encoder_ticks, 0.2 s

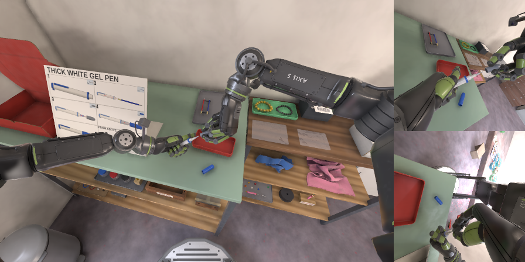R joints 88 32 -85 92 -57 86 14, 428 -29 185, 9 74 -66, -81 -33 -48, 2, tips 15 37 125, 25 53 126, 7 56 126, -10 43 56, -22 42 51. L joints 67 49 -96 105 125 -21 24, 406 18 81, -46 -79 -40, -89 38 26, 0, tips 54 -100 78, 23 -46 56, 5 -44 52, -13 -42 46, -29 -43 45. Torso joints 404. Base. Head 0 49. Camera 101 0 569, 66 0 -76, 0 -100 0
3050,2417,1081,3094,1396,3026,2213,2,15,37,125,25,53,126,7,56,126,-10,43,56,-22,42,51,2812,2611,955,3239,3472,1814,2317,0,54,-100,78,23,-46,56,5,-44,52,-13,-42,46,-29,-43,45,404,0,0,2048,2047,2605

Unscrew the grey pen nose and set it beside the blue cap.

3046,2427,1075,3109,1399,3010,2256,0,18,52,119,22,45,123,6,47,121,-11,42,56,-22,42,51,2813,2611,955,3240,3472,1814,2317,0,54,-100,78,23,-48,55,5,-46,52,-13,-43,45,-29,-43,46,403,0,0,2048,2047,2604
